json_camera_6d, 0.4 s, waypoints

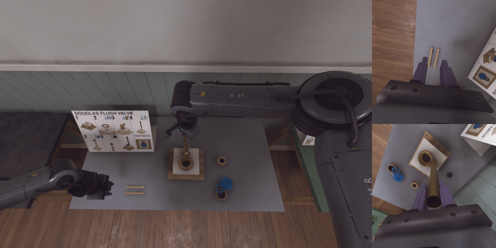R 2 52 663, 0 47 88, -72 -62 33, 29. L -363 306 713, 0 47 88, 0 -88 47, 32. Base. Head 0 62. Camera 961, 0 -47 -88
{"right": {"position": [0.002, 0.052, 0.663], "rotation": [-0.697, 0.634, -0.336, -0.717, -0.616, 0.326], "gripper": 0.029}, "left": {"position": [-0.363, 0.306, 0.713], "rotation": [-1.000, -0.002, -0.002, 0.001, -0.883, 0.469], "gripper": 0.032}, "base": [0.000, 0.000, 0.000], "head": [-0.001, 1.083]}

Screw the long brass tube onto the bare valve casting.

{"right": {"position": [-0.001, 0.054, 0.669], "rotation": [-0.696, 0.635, -0.336, -0.718, -0.614, 0.327], "gripper": 0.000}, "left": {"position": [-0.363, 0.306, 0.713], "rotation": [-1.000, -0.002, -0.002, 0.001, -0.883, 0.470], "gripper": 0.032}, "base": [0.000, 0.000, 0.000], "head": [-0.001, 1.083]}
